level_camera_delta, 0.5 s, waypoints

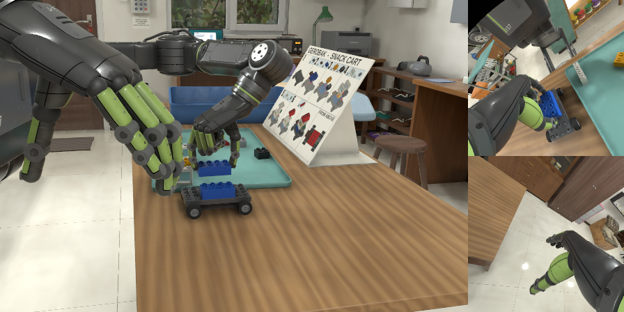R -110 134 365, 1 100 0, 100 -1 -4, 96, tips 15 -12 123, 21 106 124, 4 106 125, -13 107 122, -28 104 102. L -34 292 855, 0 100 0, 97 0 24, 39, tips 15 -10 124, 15 -83 125, 6 -45 62, -10 -42 56, -22 -42 51. Base. Camera 1180, 1 31 95, 100 -2 0

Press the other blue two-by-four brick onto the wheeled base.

R500500500t500500500 L501518499500500500485t501482498i502518498m500500500r500500500l500500500 B500500500
